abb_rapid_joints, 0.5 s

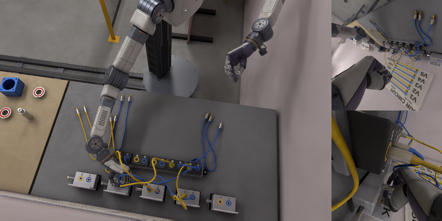R joints 4 57 41 41 101 -55 -149, 438 -850 63, 61 -66 -44, 74 68 1, 8, tips 17 30 107, 18 64 107, 6 43 72, -10 40 63, -21 39 58. L joints 102 10 -99 86 -22 18 5, 539 -249 332, 54 -84 4, 72 48 50, 0, tips 14 -46 122, 22 -51 126, 4 -49 125, -13 -51 122, -28 -53 109. Torso joints 708. Base. Camera 659 -797 1184, -26 28 -92, 76 65 -1
T_ROB_R: MoveAbsJ [4.0,56.5,41.1,41.2,101.3,-55.1,-149.5], vmax, fine, tool0;
T_ROB_R: g_MoveTo 8.0;
T_ROB_R: Set_thumb [17.2,30.2,106.6];
T_ROB_R: Set_index [17.7,64.0,107.3];
T_ROB_R: Set_middle [6.4,42.5,71.5];
T_ROB_R: Set_ring [-10.0,40.5,62.9];
T_ROB_R: Set_little [-21.0,38.7,57.8];
T_ROB_L: MoveAbsJ [101.5,9.8,-99.2,86.4,-22.2,17.8,4.9], vmax, fine, tool0;
T_ROB_L: g_MoveTo 0.0;
T_ROB_L: Set_thumb [14.3,-46.3,122.3];
T_ROB_L: Set_index [22.1,-50.9,125.8];
T_ROB_L: Set_middle [3.7,-48.7,124.5];
T_ROB_L: Set_ring [-12.5,-51.0,121.9];
T_ROB_L: Set_little [-27.6,-53.1,109.2];
Set_torso [707.7];
Set_base [0.0,0.0,0.0];

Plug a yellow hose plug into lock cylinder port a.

T_ROB_R: MoveAbsJ [-1.4,55.2,44.3,47.2,101.2,-54.4,-146.4], vmax, fine, tool0;
T_ROB_R: g_MoveTo 38.2;
T_ROB_R: Set_thumb [15.3,11.5,115.3];
T_ROB_R: Set_index [14.2,94.9,117.9];
T_ROB_R: Set_middle [6.4,43.7,75.2];
T_ROB_R: Set_ring [-9.9,40.5,65.8];
T_ROB_R: Set_little [-20.7,38.6,59.6];
T_ROB_L: MoveAbsJ [101.6,9.8,-99.2,86.6,-22.2,17.7,4.9], vmax, fine, tool0;
T_ROB_L: g_MoveTo 0.5;
T_ROB_L: Set_thumb [18.7,-67.9,111.5];
T_ROB_L: Set_index [19.3,-34.7,118.6];
T_ROB_L: Set_middle [4.9,-43.6,121.8];
T_ROB_L: Set_ring [-12.5,-51.9,121.9];
T_ROB_L: Set_little [-27.5,-53.1,109.2];
